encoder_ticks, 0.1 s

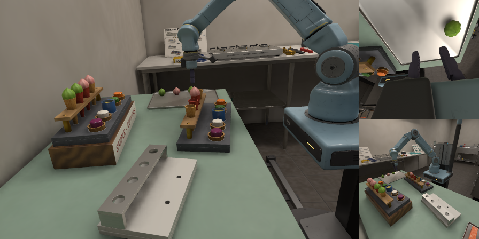R joints 46 38 28 98 -37 58 -23, 530 -237 946, 0 1 -100, -2 -100 -1, 38. Torso joints 508. Base. Camera 529 814 1186, 6 -93 -37, -100 -4 -8
2573,2477,2371,3163,1625,2713,1783,38,508,0,0,2048

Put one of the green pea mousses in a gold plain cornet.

2607,2517,2374,3120,1593,2725,1745,38,508,0,0,2048
